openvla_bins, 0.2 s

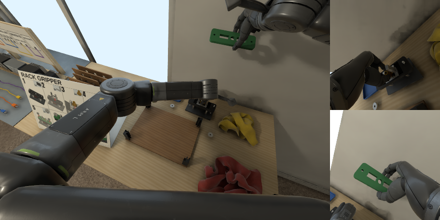R 242 -241 432, 2 22 97, 25 -94 21, 48, tips 16 14 124, 24 77 125, 6 77 126, -10 43 56, -22 42 51. L 200 -49 681, -8 49 87, -46 75 -47, 2, tips 15 -35 125, 16 -59 126, 7 -45 63, -10 -43 56, -22 -42 50. Base. Head 2 55. Camera 625, 0 -56 -83

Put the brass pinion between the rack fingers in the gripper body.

128 128 128 128 128 128 88 128 128 128 128 128 128 128 128 128 128 128 128 128 128 128 128 129 130 128 128 128 0 128 128 128 128 128 128 128 128 128 128 128 128 128 128 128 128 128 128 128 128
